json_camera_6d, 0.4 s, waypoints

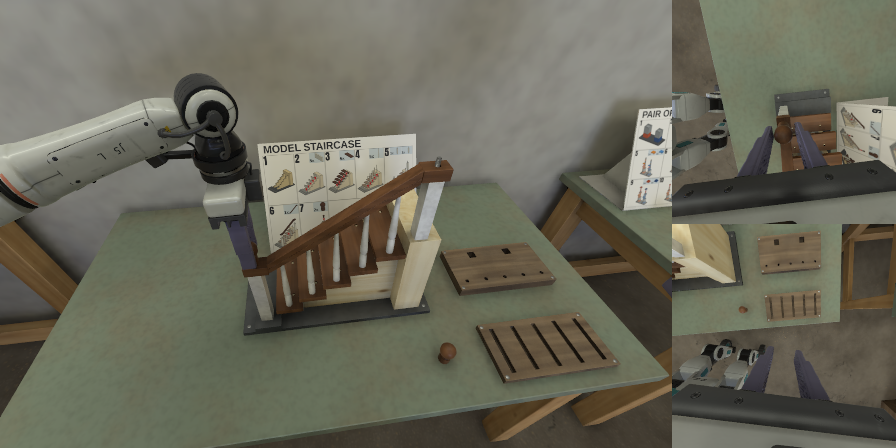R 412 73 335, 0 73 68, 99 7 -7, 38. L -155 49 534, 0 73 68, -17 -67 72, 40. Base. Head 6 43. Camera 1360, 0 -73 -68
{"right": {"position": [0.412, 0.073, 0.335], "rotation": [0.100, -0.676, 0.730, 0.995, 0.068, -0.074], "gripper": 0.038}, "left": {"position": [-0.155, 0.049, 0.534], "rotation": [-0.986, 0.115, -0.124, -0.170, -0.672, 0.721], "gripper": 0.040}, "base": [0.000, 0.000, 0.000], "head": [0.106, 0.752]}

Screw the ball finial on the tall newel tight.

{"right": {"position": [0.412, 0.073, 0.335], "rotation": [0.101, -0.677, 0.729, 0.995, 0.068, -0.074], "gripper": 0.038}, "left": {"position": [-0.154, 0.050, 0.535], "rotation": [-0.976, 0.147, -0.159, -0.216, -0.665, 0.714], "gripper": 0.025}, "base": [0.000, 0.000, 0.000], "head": [0.105, 0.755]}
